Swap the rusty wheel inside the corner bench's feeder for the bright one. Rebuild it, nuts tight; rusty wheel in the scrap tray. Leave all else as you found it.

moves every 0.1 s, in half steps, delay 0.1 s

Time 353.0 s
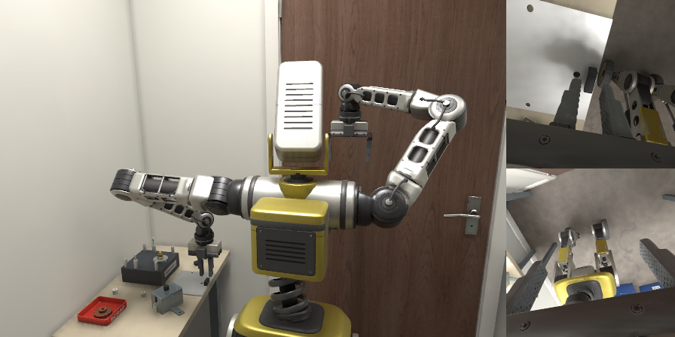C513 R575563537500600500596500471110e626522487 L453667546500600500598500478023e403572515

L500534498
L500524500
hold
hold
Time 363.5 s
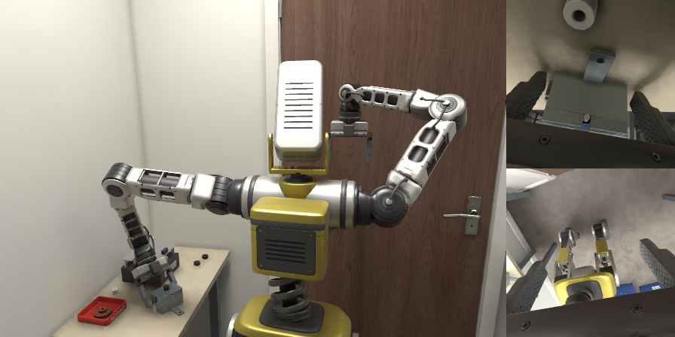C513 R575563537500600500596500471110e626522487 L421673519543582462567500574100e402565504

hold
L500500500500500500490
L500500500500500500490
L500500500500500500490
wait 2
L500488500
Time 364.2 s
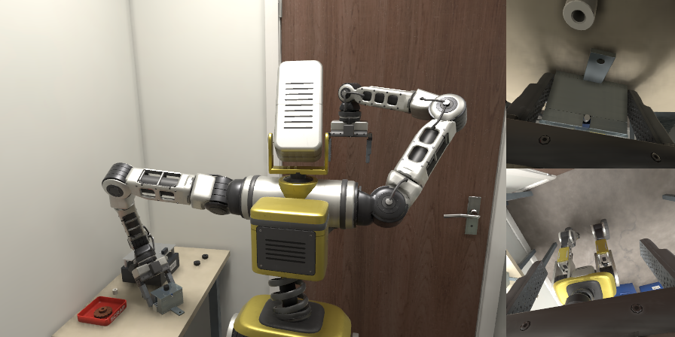C513 R575563537500600500596500471110e626522487 L421673519543582462567500574084e402566504

L498474500500502500500
L496454504502512502500
L493434511504522504500
L490422517504528504500e507468465
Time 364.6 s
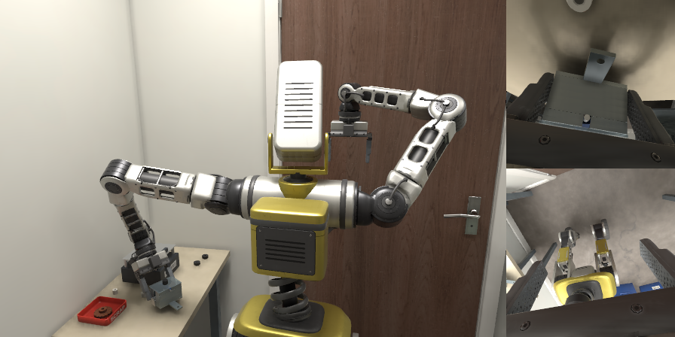C513 R575563537500600500596500471110e626522487 L420664520537584460574500568084e402560499

L486418523504532504500e507474469
L481422536502534504500
L476428545502534504500
L473438555500534504500
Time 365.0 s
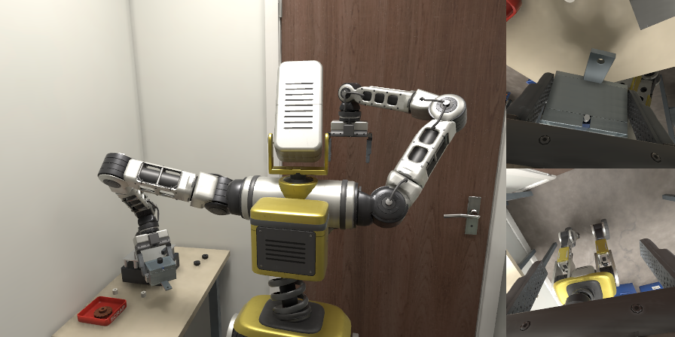C513 R575563537500600500596500471110e626522487 L416647527523586455588501547084e403555495

L470448563500534502500
L467460572498534502500
L465470576496534502500
L464482578496536502500
